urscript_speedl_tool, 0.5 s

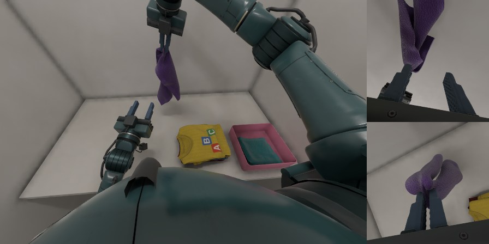R -70 171 509, -22 92 31, 97 25 -7, 7. L -149 314 346, 16 -14 98, -99 -1 16, 51. Base. Head -14 50. Camera 1335, 0 77 64, 100 0 0

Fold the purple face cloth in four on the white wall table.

speedl(in_tool([0.000, 0.000, 0.000, 0.00, 0.00, 0.00]), a=5) # right
rq_move(244) # right
speedl(in_tool([0.000, 0.000, 0.000, 0.00, 0.00, 0.00]), a=5) # left
rq_move(137) # left
set_base([0.000, 0.000, -0.005])
set_head([0.00, 0.00])
